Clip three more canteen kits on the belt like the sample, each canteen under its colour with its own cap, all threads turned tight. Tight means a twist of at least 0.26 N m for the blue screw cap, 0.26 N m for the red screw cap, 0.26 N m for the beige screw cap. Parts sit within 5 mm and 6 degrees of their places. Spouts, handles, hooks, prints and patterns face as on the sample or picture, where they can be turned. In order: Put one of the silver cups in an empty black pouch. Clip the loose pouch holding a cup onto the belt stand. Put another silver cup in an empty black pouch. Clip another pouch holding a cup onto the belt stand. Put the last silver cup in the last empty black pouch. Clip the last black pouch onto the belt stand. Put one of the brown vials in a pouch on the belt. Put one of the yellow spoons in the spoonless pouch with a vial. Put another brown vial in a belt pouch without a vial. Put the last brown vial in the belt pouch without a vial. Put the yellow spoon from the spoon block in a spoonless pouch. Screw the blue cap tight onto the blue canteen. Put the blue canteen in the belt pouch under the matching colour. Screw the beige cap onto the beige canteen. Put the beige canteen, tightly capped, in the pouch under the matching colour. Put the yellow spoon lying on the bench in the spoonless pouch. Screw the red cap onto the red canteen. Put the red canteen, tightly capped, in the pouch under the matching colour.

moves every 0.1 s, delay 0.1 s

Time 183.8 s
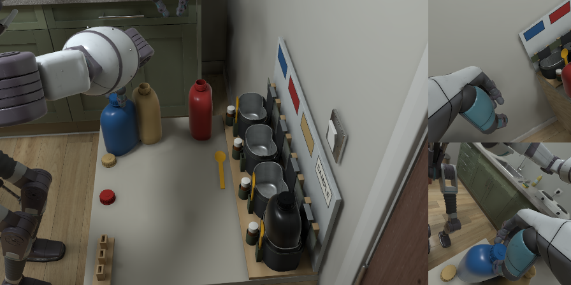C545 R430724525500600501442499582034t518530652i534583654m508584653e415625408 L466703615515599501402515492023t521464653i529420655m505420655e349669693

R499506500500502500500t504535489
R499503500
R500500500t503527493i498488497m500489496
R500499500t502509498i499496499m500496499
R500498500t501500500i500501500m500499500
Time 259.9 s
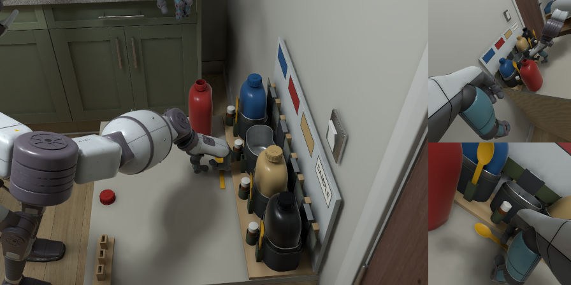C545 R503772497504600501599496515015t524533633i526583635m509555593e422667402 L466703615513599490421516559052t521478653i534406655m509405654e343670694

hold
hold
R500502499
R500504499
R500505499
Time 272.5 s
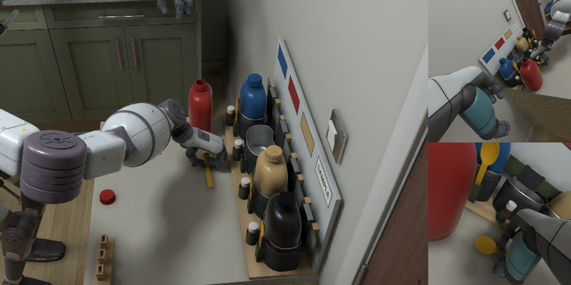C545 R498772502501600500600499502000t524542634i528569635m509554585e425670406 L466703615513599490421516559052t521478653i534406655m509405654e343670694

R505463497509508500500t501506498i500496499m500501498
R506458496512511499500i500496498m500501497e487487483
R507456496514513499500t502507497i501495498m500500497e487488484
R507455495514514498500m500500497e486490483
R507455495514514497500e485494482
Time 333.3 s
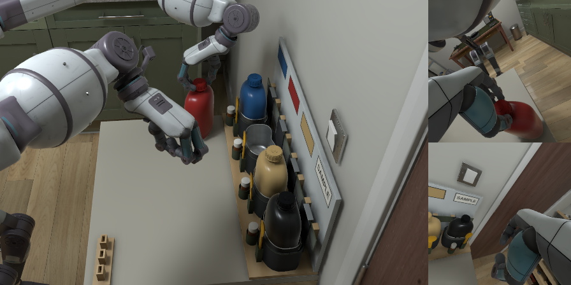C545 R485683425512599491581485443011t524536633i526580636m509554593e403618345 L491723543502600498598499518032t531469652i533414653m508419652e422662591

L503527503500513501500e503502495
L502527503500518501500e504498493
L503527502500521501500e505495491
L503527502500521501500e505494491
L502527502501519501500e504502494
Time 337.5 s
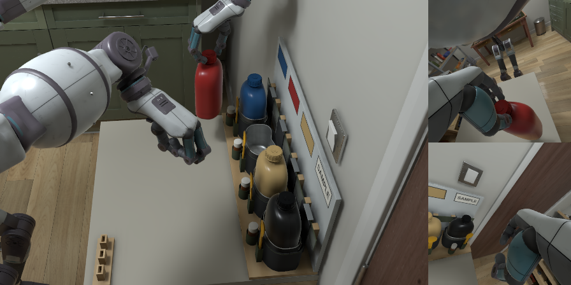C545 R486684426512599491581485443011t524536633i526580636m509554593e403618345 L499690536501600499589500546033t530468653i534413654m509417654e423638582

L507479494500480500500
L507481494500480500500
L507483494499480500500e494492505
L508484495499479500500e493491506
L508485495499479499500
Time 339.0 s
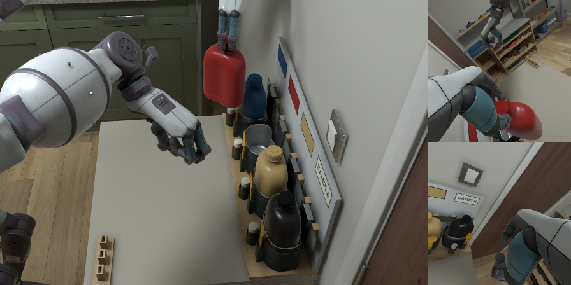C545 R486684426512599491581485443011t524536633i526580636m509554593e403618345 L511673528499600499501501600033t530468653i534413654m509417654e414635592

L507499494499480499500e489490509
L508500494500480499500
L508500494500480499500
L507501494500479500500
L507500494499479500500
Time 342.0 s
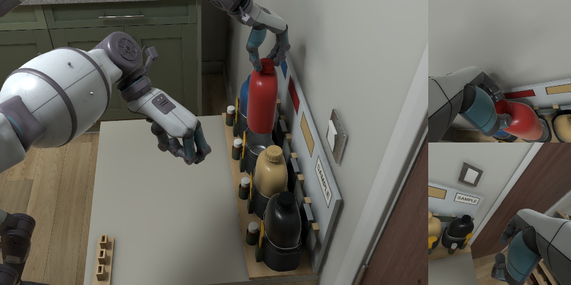C545 R486684426512599491581485443011t524536633i526580636m509554593e403618345 L535678509501600496416499446033t530468653i534413654m509417654e421618569

L504520495501487500500e511506480
L503530498501492500500e510511489
L502533500e507512496
L501525501500499500500
L499513500
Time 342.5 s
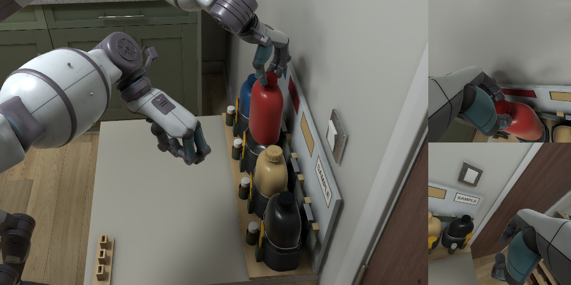C545 R486684426512599491581485443011t524536633i526580636m509554593e403618345 L537689507501600497429498430033t530468653i534413654m509417654e426621560

L499503500
hold
hold
hold
L500500500
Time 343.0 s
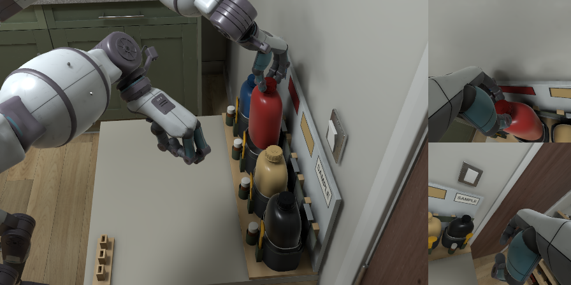C545 R486684426512599491581485443011t524536633i526580636m509554593e403618345 L537692507501600496429498430033t530468653i534413654m509417654e427623561

L499500499500501500500
L498501499501504500500
L497502499501507500500
L497502499501508500500
L497505500501507500500t499466488m499517493
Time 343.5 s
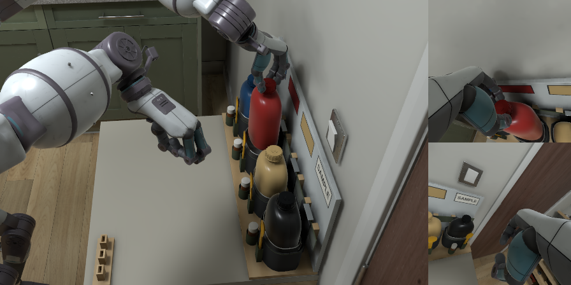C545 R486684426512599491581485443011t524536633i526580636m509554593e403618345 L537693507501600497425499433033t530468653i534413654m509417654e427623562

L498510499501506500500
L499517499e500503503
L500520500
L501525500
L501533500
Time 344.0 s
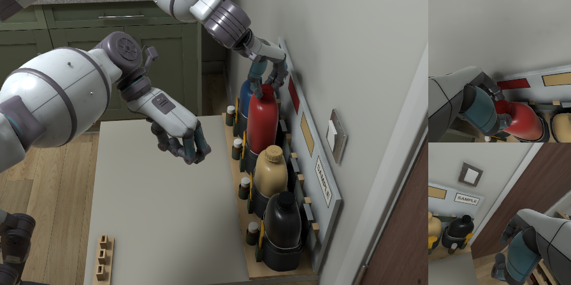C545 R486684426512599491581485443011t524536633i526580636m509554593e403618345 L536699507501600498420500440032t530468653i534413654m508417654e426624564

L501536500e506514499
L501532500
L500526500
L500520499
L500513500
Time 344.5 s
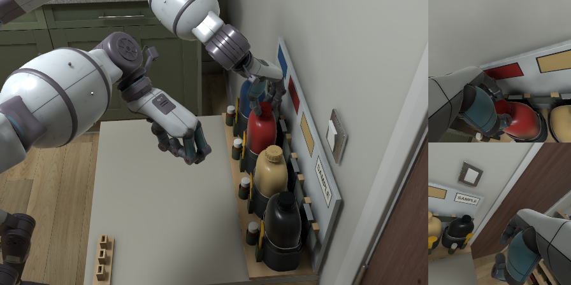C545 R486684426512599491581485443011t524536633i526580636m509554593e403618345 L537714507501600498421500439032t530468653i534413654m508417654e429631564

L500506500
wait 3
Lt498474492i499514496m500512495
L500501500t499491498i500505499m500504498
Lt500501500i500499500m500499500
hold
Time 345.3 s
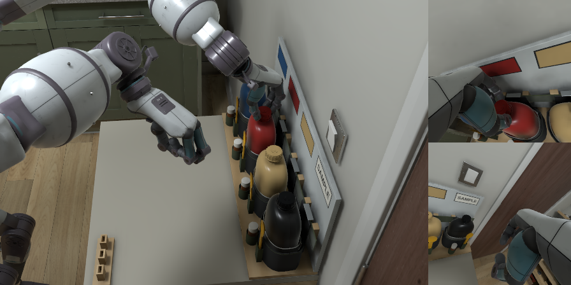C545 R486684426512599491581485443011t524536633i526580636m509554593e403618345 L536718507501600498421500439033t530469653i534412654m508417654e430633564

hold
Lt500500499i500499500m500499500
L500500500t500502500i500497500m500497500
Lt497508500i500493500m500492500
Lt494509501i499492500m501489501
Lt494506500i500496500m501493500
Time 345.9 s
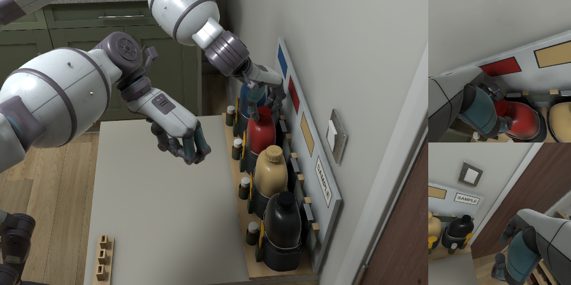C545 R486684426512599491581485443011t524536633i526580636m509554593e403618345 L536718507501600499421500439047t528475653i534405655m508410654e430633564

L499495500t495502500i499500500m501498500
L497485500t497500500i500502500
L487479502i500503500e492485507
L472481505501501499500e487488521
L456487507502502498500e482494535
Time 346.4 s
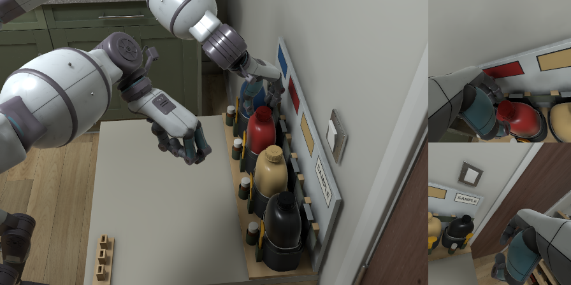C545 R486684426512599491581485443011t524536633i526580636m509554593e403618345 L533712507501600499421500439053t522479653i533405655m509406654e429630566

L446490509502502497500e479494539
L441492510503502497500e476491538
L439492510503502498500e477500539
L439493509503503498500
L440492510502503498500
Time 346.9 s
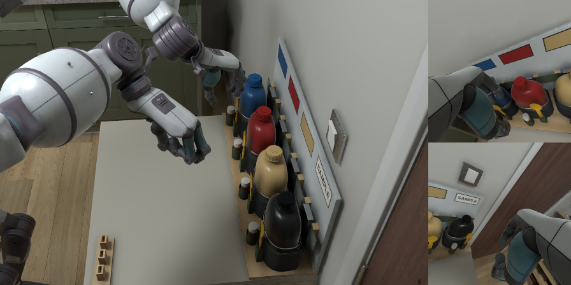C545 R486684426512599491581486443011t524536633i526580636m509554593e403618345 L506707511507600503419508443052t522479653i534406655m509406654e417627583

L442492509502502498500e479503530
L445494509502502499500e482510529
L454495508502502499500
L467497506502501500500
L480498503502501500500
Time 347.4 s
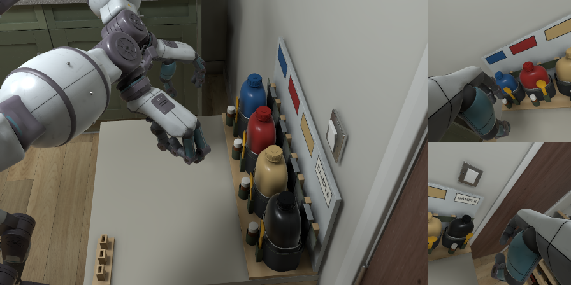C545 R486684426512599491581485443011t524536633i526580636m509554593e403618345 L480704515513599506417514446052t522479653i534406655m509406654e407630599

hold
L498500500
hold
hold
hold
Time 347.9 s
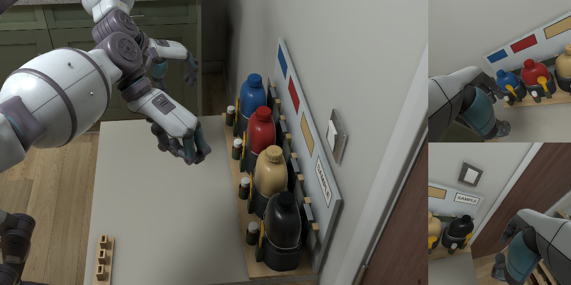C545 R486684426512599491581485443011t524536633i526580636m509554593e403618345 L476703515512599507416514447052t522479653i534406655m509406654e405630601

hold
hold
hold
hold
hold
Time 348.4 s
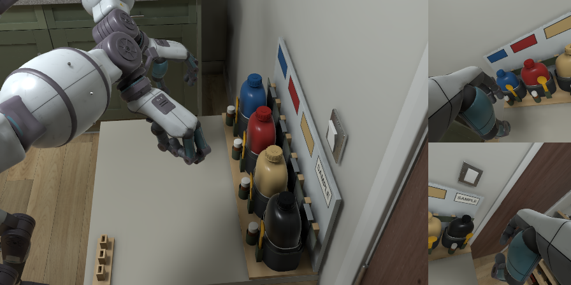C545 R486684426512599491581485443011t524536633i526580636m509554593e403618345 L476703515512599508416514447052t522479653i534406655m509406654e405630601

hold
hold
hold
hold
hold
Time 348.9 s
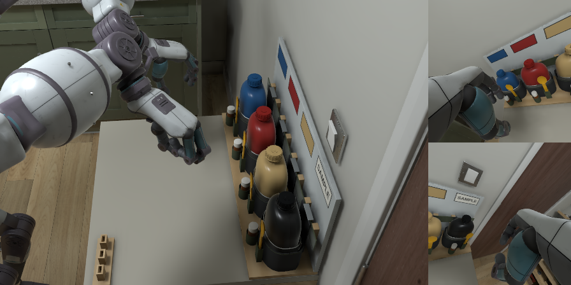C545 R486684426512599491581485443011t524536633i526580636m509554593e403618345 L476703515512599508416514447052t522479653i534406655m509406654e405630601

done
